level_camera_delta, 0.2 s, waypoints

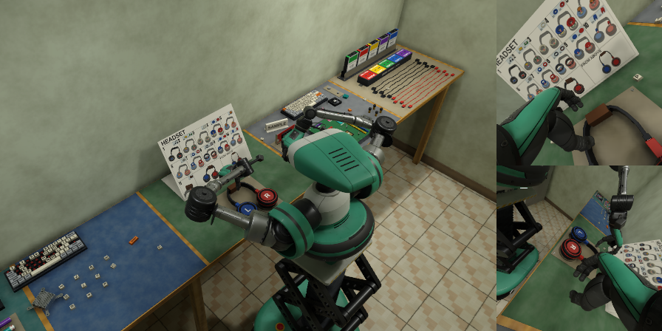R 197 1274 1367, 1 100 0, -75 1 -66, 26, tips 15 26 124, 24 68 126, 6 67 126, -10 40 66, -21 39 60. L -79 1344 1278, -3 100 4, 66 5 -75, 60, tips 17 -4 124, 23 -79 126, 6 -79 126, -10 -40 66, -22 -39 60. Base. Camera 1426, 0 70 72, 100 0 0

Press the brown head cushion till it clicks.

R499501500500500500501t500500500i500500500m500500500r500500499l500500500 L484480452499500499491t498490500i500500500m500499500r500500500l500500500 B500500500
